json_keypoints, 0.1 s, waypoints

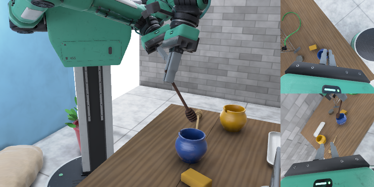R 394 259 204, 73 35 -58, 12 -91 -40, 22. L 606 179 204, 25 -32 -91, -97 -6 -24, 5. Camera 1202 -8 381, -93 18 -33, 19 98 0
{"right": {"points": [306.1, 217.2, 273.6, 391.5, 278.2, 211.8, 396.5, 240.4, 195.4]}, "left": {"points": [575.6, 217.7, 313.9, 593.3, 178.6, 201.2, 617.7, 180.0, 207.3]}}

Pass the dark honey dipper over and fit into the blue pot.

{"right": {"points": [307.3, 218.3, 266.7, 392.6, 279.3, 204.8, 397.5, 241.5, 188.3]}, "left": {"points": [572.1, 218.5, 302.5, 602.5, 175.8, 194.1, 621.1, 175.5, 201.3]}}
